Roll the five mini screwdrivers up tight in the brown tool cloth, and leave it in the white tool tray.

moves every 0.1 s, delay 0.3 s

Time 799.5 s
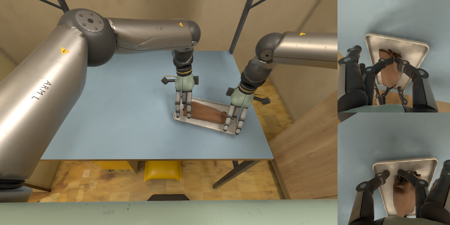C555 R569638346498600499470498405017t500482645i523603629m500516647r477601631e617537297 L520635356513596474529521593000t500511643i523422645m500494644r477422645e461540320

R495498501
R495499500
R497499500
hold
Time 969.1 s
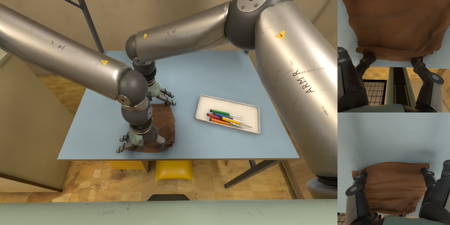C555 R480638357500600503598500518126t500427645i523602629m500571647r477602629e537530318 L480638306500600499600500496081t500550645i523399631m500451647r477397629e418526317

R501502499 L501501500
R501502499 L500502499
R501502499 L500502499
R501502499 L501502499
R501502499 L501502499
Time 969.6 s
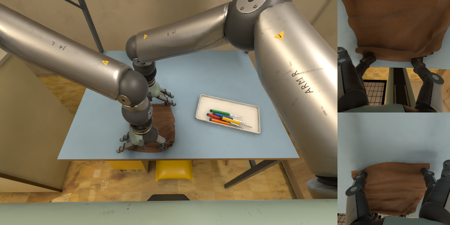C555 R480639357500600503598500518126t500427645i523602629m500571647r477602629e537531318 L480638307500600499600500496081t500550645i523399631m500451647r477397629e418526317

R501501499
hold
hold
R501501501500501500500
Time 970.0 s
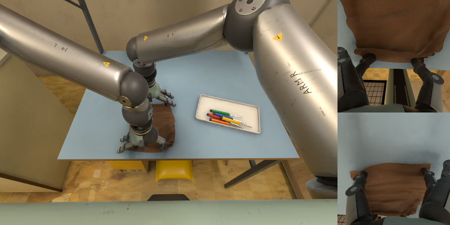C555 R480640357499600503598500518126t500427645i523602629m500571647r477602629e537532318 L480639307500600499600500496081t500550645i523399631m500451647r477397629e419527317

R502501504500502500500 L501501499
R502501507501503500500t500500499 L501502499
R503502508501503500500 L500502499
R503502508500503500500 L500502499
R503501508500503500500t500501500
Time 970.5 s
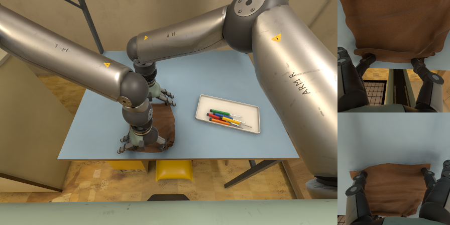C555 R480640359499600503599500517126t500427645i523602629m500571647r477602629e537532318 L480640307500600499600500496081t500550645i523399631m500451647r477397629e419528318

R503501508500503500500
R503502508500503500500
R503502508500503501500t500501501 L501502499
R503501508500503501500
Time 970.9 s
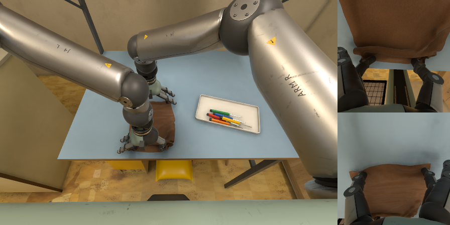C555 R481640362500600504599500512126t500427644i523602629m500571646r477602629e535533319 L480640307500600499600500496081t500550645i523399631m500451646r477397629e419528318

R503502508500503500500t500502501 Lm500500501
R503502508500503500500t500502501 L500501499
R504502509501503500500m500498501
R503502508501503500500 L500502499t500501500m500500501
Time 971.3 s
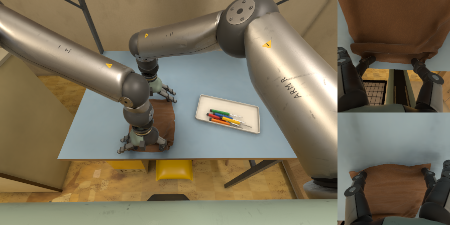C555 R481640366500600503600500507126t500427644i523602629m500572646r477602629e535535319 L480640307499600499600500496082t500550645i523399631m500451646r477397629e419528318

R503501506500503500500
Rm500497501
hold
Rt500503501
